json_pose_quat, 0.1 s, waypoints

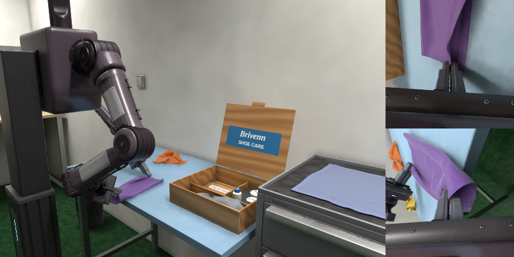R 185 -72 19, 74 35 -57, -52 -24 -82, 2. L 402 5 19, 8 -72 -69, -7 68 -73, 2. Base. Camera -363 -1035 523, 71 68 -21, 69 -72 0
{"right": {"position": [0.185, -0.072, 0.019], "rotation": [0.390, -0.748, 0.476, -0.248], "gripper": 0.002}, "left": {"position": [0.402, 0.005, 0.019], "rotation": [0.021, -0.049, 0.917, -0.394], "gripper": 0.002}, "base": [0.000, 0.000, 0.000]}

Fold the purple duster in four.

{"right": {"position": [0.188, -0.070, 0.023], "rotation": [0.389, -0.751, 0.474, -0.246], "gripper": 0.026}, "left": {"position": [0.402, 0.006, 0.017], "rotation": [0.021, -0.048, 0.921, -0.386], "gripper": 0.000}, "base": [0.001, 0.000, 0.000]}
